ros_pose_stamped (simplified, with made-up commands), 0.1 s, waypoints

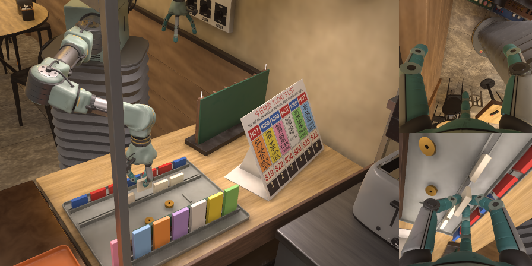R 292 -551 82, 1 0 -100, -66 75 0, 13, tips 0 -17 146, 11 7 145, -11 7 145. L 299 260 289, 0 0 -100, 0 -100 0, 142, tips 0 82 147, 71 -41 147, -71 -41 147. Base. Camera 525 -1626 974, -5 84 -54, 100 9 5
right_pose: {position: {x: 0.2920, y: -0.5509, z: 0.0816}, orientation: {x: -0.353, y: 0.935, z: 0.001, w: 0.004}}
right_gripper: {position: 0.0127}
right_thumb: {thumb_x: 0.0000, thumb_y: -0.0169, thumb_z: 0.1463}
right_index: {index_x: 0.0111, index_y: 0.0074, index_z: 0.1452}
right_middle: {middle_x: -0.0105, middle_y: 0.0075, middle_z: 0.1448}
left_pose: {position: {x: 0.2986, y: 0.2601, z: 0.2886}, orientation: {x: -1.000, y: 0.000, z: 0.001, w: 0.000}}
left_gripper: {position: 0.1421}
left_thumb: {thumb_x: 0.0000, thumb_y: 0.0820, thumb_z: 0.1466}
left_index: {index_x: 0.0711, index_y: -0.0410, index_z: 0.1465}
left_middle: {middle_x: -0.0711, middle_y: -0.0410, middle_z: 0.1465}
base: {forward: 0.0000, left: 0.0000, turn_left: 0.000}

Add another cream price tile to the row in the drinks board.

right_pose: {position: {x: 0.3291, y: -0.5024, z: 0.1733}, orientation: {x: -0.354, y: 0.935, z: -0.002, w: -0.002}}
right_gripper: {position: 0.0000}
right_thumb: {thumb_x: 0.0000, thumb_y: -0.0122, thumb_z: 0.1439}
right_index: {index_x: 0.0086, index_y: 0.0037, index_z: 0.1439}
right_middle: {middle_x: -0.0084, middle_y: 0.0051, middle_z: 0.1431}
left_pose: {position: {x: 0.2985, y: 0.2608, z: 0.2885}, orientation: {x: -1.000, y: 0.000, z: 0.001, w: -0.001}}
base: {forward: 0.0002, left: 0.0000, turn_left: 0.001}
